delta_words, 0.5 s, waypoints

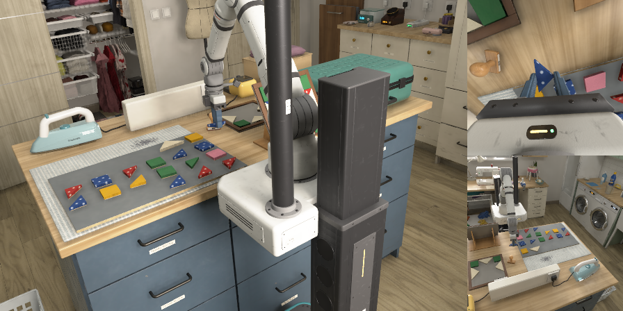R -110 607 1509, -1 100 -1, 36 0 -93, 35. Base. Camera 683, -3 45 89, 100 8 0

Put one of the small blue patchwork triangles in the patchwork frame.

R right 107 away 153 cw 19 close 3 B500500500
